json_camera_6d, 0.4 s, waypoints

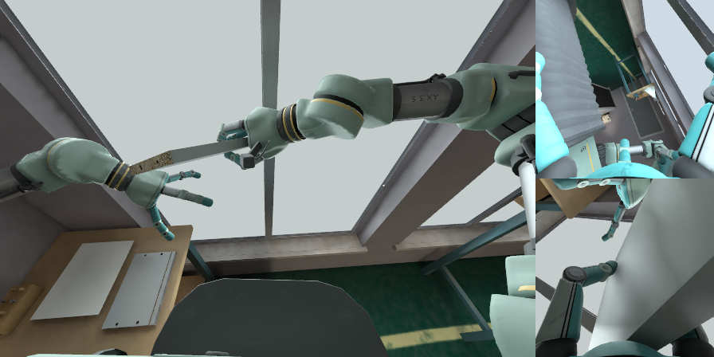R -89 -74 396, -80 11 59, -21 -97 -11, 7, tips 0 -19 146, 5 6 143, -4 7 143. L -190 70 468, 70 44 56, -12 -70 70, 142, tips 0 104 131, 90 -52 133, -90 -52 132. Base. Head 1 45. Camera 1501, 0 -71 -71
{"right": {"position": [-0.089, -0.074, 0.396], "rotation": [-0.561, 0.206, -0.801, -0.206, -0.973, -0.106], "gripper": 0.007, "thumb": [0.000, -0.019, 0.146], "index": [0.005, 0.006, 0.143], "middle": [-0.004, 0.007, 0.143]}, "left": {"position": [-0.190, 0.070, 0.468], "rotation": [-0.703, 0.556, 0.444, -0.115, -0.704, 0.701], "gripper": 0.142, "thumb": [0.000, 0.104, 0.131], "index": [0.090, -0.052, 0.133], "middle": [-0.090, -0.052, 0.132]}, "base": [0.000, 0.000, 0.000], "head": [0.023, 0.782]}

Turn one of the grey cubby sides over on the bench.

{"right": {"position": [-0.089, -0.073, 0.395], "rotation": [-0.561, 0.202, -0.803, -0.205, -0.973, -0.101], "gripper": 0.050, "thumb": [0.000, 0.023, 0.112], "index": [-0.033, -0.019, 0.094], "middle": [0.033, -0.019, 0.093]}, "left": {"position": [-0.190, 0.070, 0.467], "rotation": [-0.702, 0.556, 0.445, -0.115, -0.705, 0.700], "gripper": 0.142, "thumb": [0.000, 0.104, 0.131], "index": [0.091, -0.053, 0.132], "middle": [-0.091, -0.053, 0.132]}, "base": [0.003, -0.002, -0.053], "head": [0.023, 0.782]}
